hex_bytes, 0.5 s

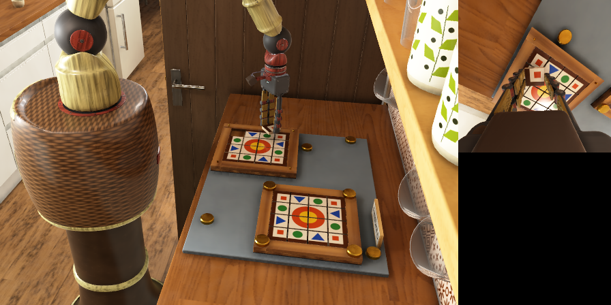R 141 757 1307, 0 100 0, 44 0 -90, 45. Base. Camera 843, 0 55 83, 100 0 0

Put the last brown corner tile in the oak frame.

56C5DA81C802811CB2B87800800800
